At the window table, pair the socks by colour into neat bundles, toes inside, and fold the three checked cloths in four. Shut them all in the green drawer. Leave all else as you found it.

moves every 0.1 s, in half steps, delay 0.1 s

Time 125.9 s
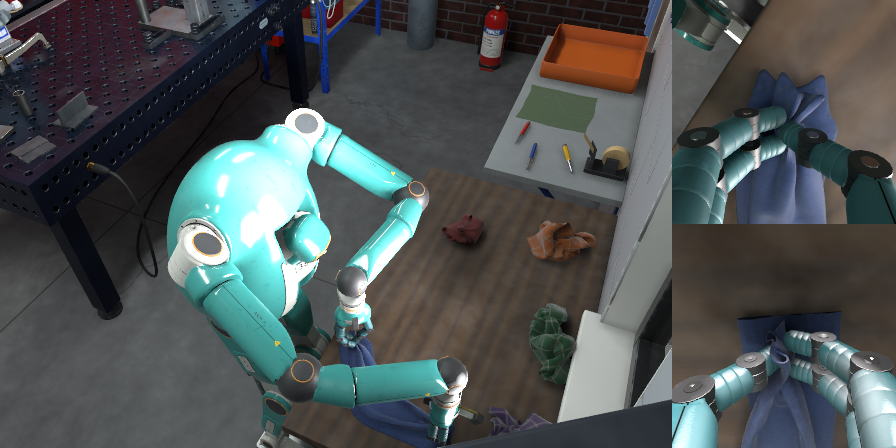C544 R547819405500600500458500409000t500492643i512508645m488509645e474746398 L500819468500600499599500517000t500505642i512493645m488494644e539752531

R501508497 L499506498
R501506497t500513493i500489495m500489495 Lt500485492i500513494m500512495
Rt500510496i500491497m500491497 L500502500t500494497i500506497m500505498
Rt500509496i500492497m500492497 Lt500505502i500497501m500496501
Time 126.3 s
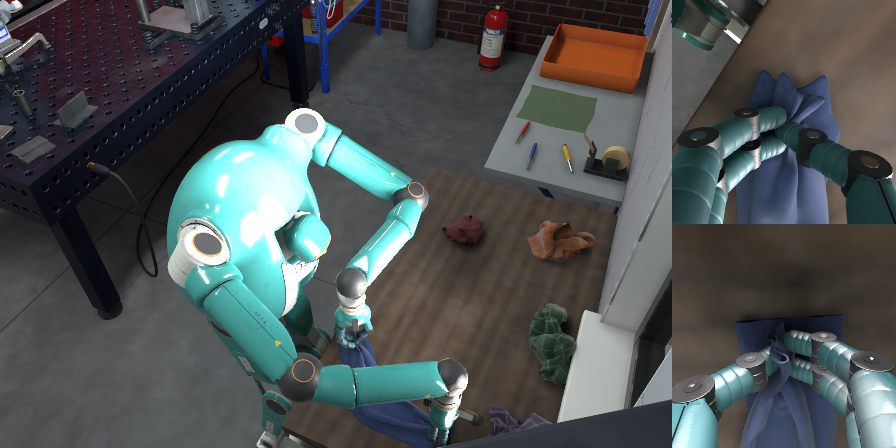C544 R547820404500600500458500409000t500491643i512508645m488509645e474747398 L500820468500600500599500517000t500505643i512493645m488494645e539752530

Rt500503499i500498499m500497499 Lt500509503i500494502m500493502
Rt500496502i500504501m500503501 Lt500509503i500493502m500492502
Rt500493502i500506501m500505501 Lt500508502i500495501
Rt500493502i500506501m500506501 Lt500506502m500497501
Ri500504501m500504501 Lm500498501
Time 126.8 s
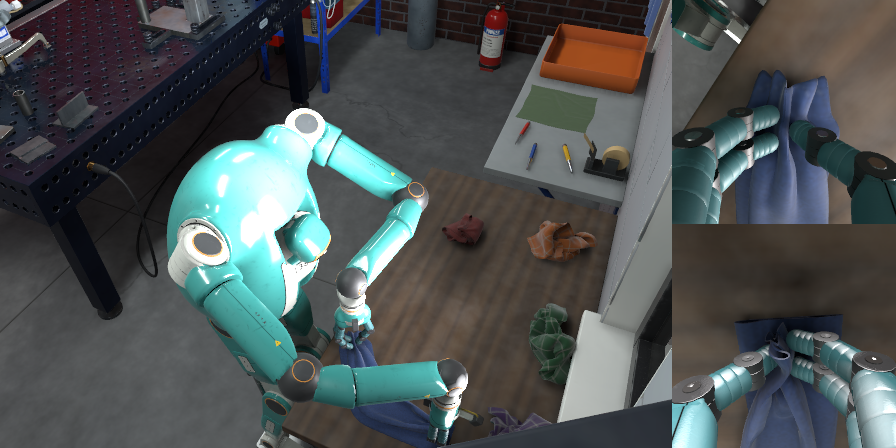C544 R547820404500600500458500409006t500488644i512511646m488511646e474747398 L500820468500600500599500517009t500514645i512488646m488488646e539752530

Rt500496501i500504501m500504501 Lt500505501i500496501m500496501
Rm500503500 Li500496501
Rt500498500 Li500496501
Lt500502500m500497500
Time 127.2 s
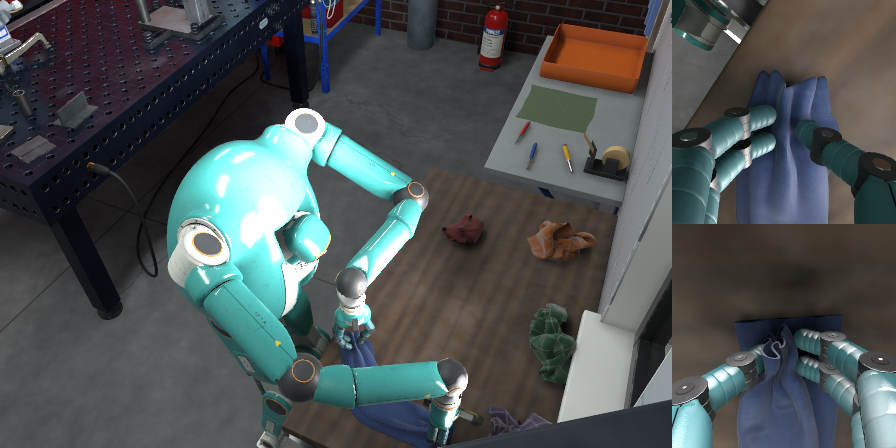C544 R547820404500600500458500409017t500482646i512516647m488517647e474747398 L500820468500600499599500517016t500518646i512485647m488485647e539752530

Rt500497500i500504500m500503500 Lt500503500i500495500m500495500
Lm500495500
L500500500t500502500
hold
Rt500497500i500503500m500503500 Lt500503499m500496500
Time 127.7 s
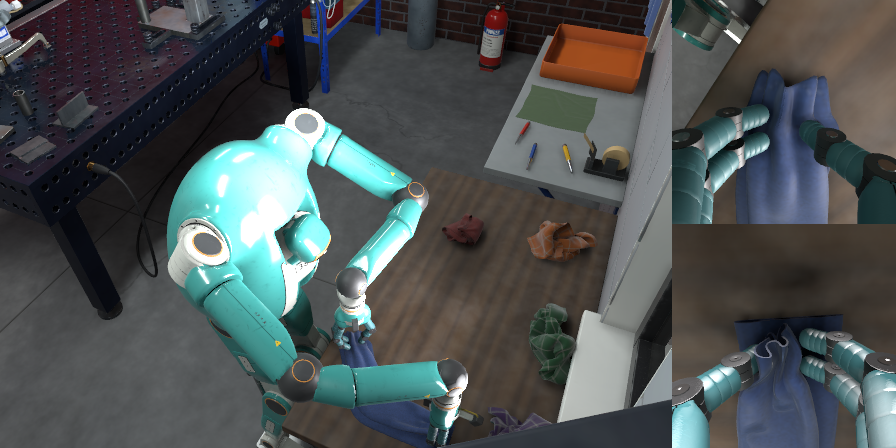C544 R547820404500600500458500409024t500479646i512520647m488520647e474747398 L500820468500600500599500517023t500521646i512480647m488481647e539752530

Lt500502499i500501500
hold
Lm500499500
Lt500493498i500505498m500505499
Lt500486496i500510496m500511497
Lt500482493i500513495m500514495
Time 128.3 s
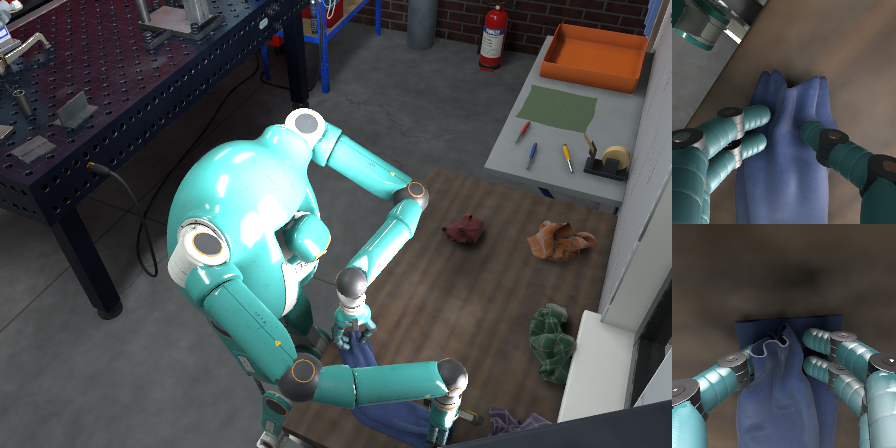C544 R547820404500600500458500409029t500476646i512522647m488522647e474747398 L500820468500600500599500517020t500519644i512483646m488480646e539752530

Lt500488496i500510497m500511497
Rt500497500i500503500m500503500 Lt500495498i500504499m500505499
Lt500505503i500496502m500496502
Lt500513505i500490503m500490503
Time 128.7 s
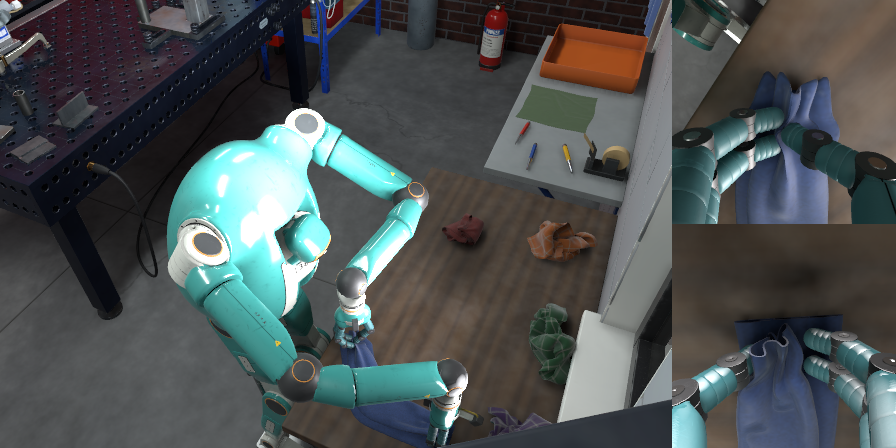C544 R547820404500600500458500409031t500475646i512523647m488523647e474747398 L500820468500600500599500517000t500507640i512492643m488491643e539752530

Lt500515505i500488503m500488503
Lt500511503
hold
Lm500498501
